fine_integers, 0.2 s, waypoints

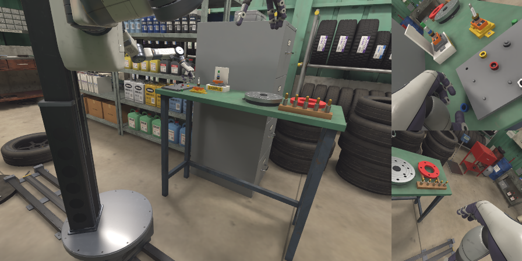R 556 -285 1214, 0 0 -100, 100 0 0, 96, tips 15 -12 123, 21 106 124, 4 106 125, -13 107 122, -28 104 102. L 515 581 907, 0 -1 -100, -70 71 -1, 19, tips 17 -23 107, 17 -71 108, 6 -43 74, -10 -40 66, -21 -39 59. Base. Camera 230 -903 1129, 22 90 -38, 97 -22 5
55607,-28527,121375,-22220,-22208,6,9600,1495,-1205,12306,2111,10566,12424,395,10633,12532,-1255,10669,12162,-2809,10438,10221,51506,58136,90711,11917,-29032,141,1946,1681,-2265,10650,1671,-7087,10789,619,-4335,7409,-953,-4011,6560,-2149,-3873,5939,0,0,0

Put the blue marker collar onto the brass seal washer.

55574,-28547,121393,-22218,-22209,1,9600,1492,-1200,12307,2112,10562,12425,393,10631,12533,-1256,10666,12164,-2810,10436,10223,51508,58340,90655,11867,-29070,-1,2012,1686,-2241,10629,1642,-7083,10790,620,-4330,7378,-1039,-4004,6530,-2131,-3870,5939,-1,3,0
